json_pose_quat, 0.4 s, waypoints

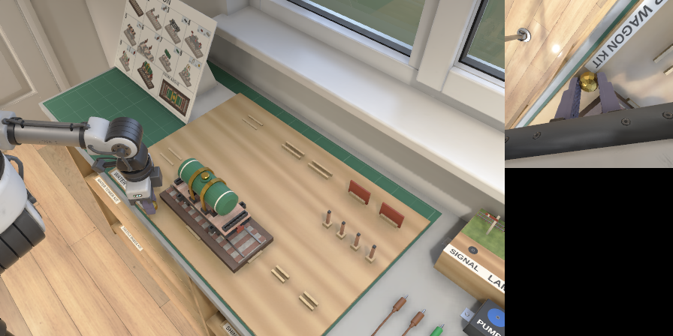R 519 111 27, 1 0 -100, 70 71 1, 25. Base. Camera 236 -476 817, 49 44 -75, 62 -78 -5
{"arm": {"position": [0.519, 0.111, 0.027], "rotation": [0.002, 0.381, 0.925, 0.003], "gripper": 0.025}, "base": [0.000, 0.000, 0.000]}

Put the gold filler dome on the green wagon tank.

{"arm": {"position": [0.521, 0.107, 0.082], "rotation": [0.001, 0.384, 0.923, -0.001], "gripper": 0.021}}
